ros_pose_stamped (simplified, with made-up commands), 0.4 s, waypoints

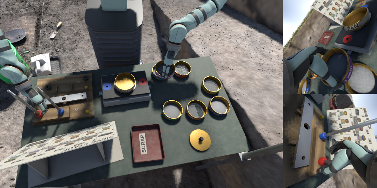R 557 -353 796, 28 -22 -93, 60 80 0, 55, tips 13 6 104, 17 74 105, 4 73 105. L 366 269 839, 0 0 -100, -97 25 0, 81, tips 13 17 99, 18 -97 100, 4 -95 102. Base. Camera 900 89 1587, -46 6 -89, 4 100 4
right_pose: {position: {x: 0.5568, y: -0.3534, z: 0.7962}, orientation: {x: 0.310, y: 0.933, z: -0.059, w: 0.171}}
right_gripper: {position: 0.0552}
right_thumb: {thumb_x: 0.0125, thumb_y: 0.0055, thumb_z: 0.1045}
right_index: {index_x: 0.0175, index_y: 0.0736, index_z: 0.1050}
right_middle: {middle_x: 0.0036, middle_y: 0.0731, middle_z: 0.1052}
left_pose: {position: {x: 0.3658, y: 0.2691, z: 0.8390}, orientation: {x: 0.611, y: -0.792, z: -0.001, w: 0.002}}
left_gripper: {position: 0.0806}
left_thumb: {thumb_x: 0.0125, thumb_y: 0.0174, thumb_z: 0.0992}
left_index: {index_x: 0.0182, index_y: -0.0967, index_z: 0.0996}
left_middle: {middle_x: 0.0037, middle_y: -0.0948, middle_z: 0.1022}
base: {forward: 0.0000, left: 0.0000, turn_left: 0.000}

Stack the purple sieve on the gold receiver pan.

right_pose: {position: {x: 0.5566, y: -0.3533, z: 0.7963}, orientation: {x: 0.310, y: 0.933, z: -0.058, w: 0.171}}
right_thumb: {thumb_x: 0.0126, thumb_y: 0.0052, thumb_z: 0.1045}
right_index: {index_x: 0.0175, index_y: 0.0738, index_z: 0.1050}
right_middle: {middle_x: 0.0036, middle_y: 0.0719, middle_z: 0.1052}
left_pose: {position: {x: 0.3917, y: 0.1771, z: 0.8575}, orientation: {x: 0.613, y: -0.790, z: -0.001, w: 0.001}}
left_thumb: {thumb_x: 0.0121, thumb_y: 0.0077, thumb_z: 0.1022}
left_index: {index_x: 0.0176, index_y: -0.0875, index_z: 0.1031}
left_middle: {middle_x: 0.0037, middle_y: -0.0868, middle_z: 0.1042}
base: {forward: 0.0000, left: 0.0001, turn_left: 0.000}
